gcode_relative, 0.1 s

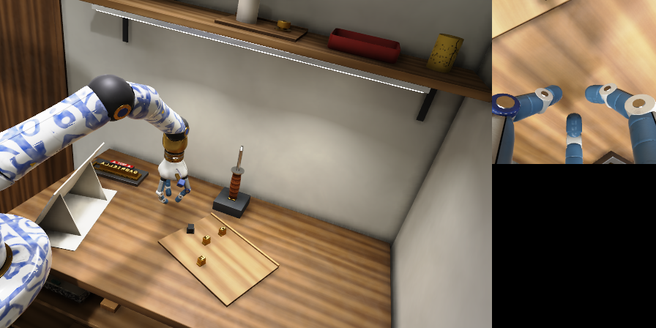R 625 -9 64, 0 0 -100, -50 86 0, 29, tips 0 -23 146, 19 11 146, -20 12 146. Base. Camera -107 -688 801, 75 43 -50, 57 -80 17

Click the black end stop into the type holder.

G91 G1 X-3.6 Y-23.8 Z-2.2 A0.0 B0.0 C-3.9 S29.5
